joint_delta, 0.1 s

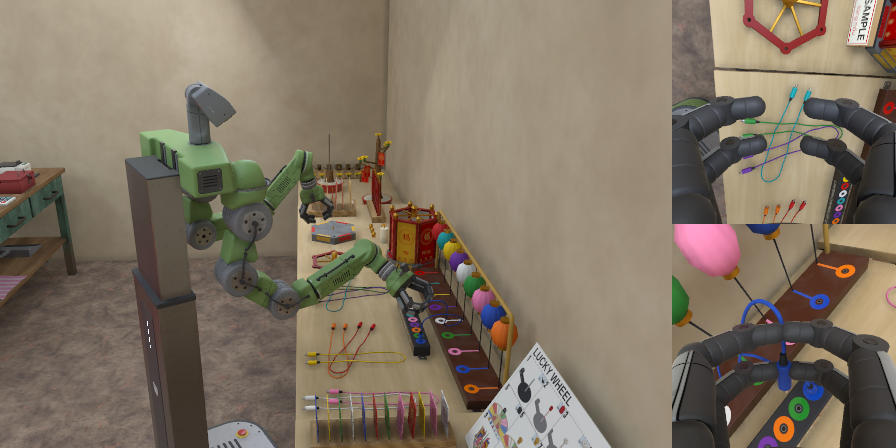R joints 3 -15 53 76 101 95 -44, 558 -415 158, 37 -78 -50, -92 -25 -29, 0, tips 18 -6 130, 18 5 129, -18 10 128, -18 -11 128. L joints 6 -7 87 51 119 149 -91, 560 246 237, 29 3 -96, 87 -42 25, 28, tips 18 22 131, 18 -22 131, -18 -22 131, -18 22 131. Torso joints 644. Base. Camera -511 -1654 1019, 48 80 -34, 86 -52 0

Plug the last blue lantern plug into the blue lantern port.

R567527426480478321586501t501522481i500468470m500470474r500531473 L500500500499500500500501t500500500i500500500m500500500r500500500 B500500500
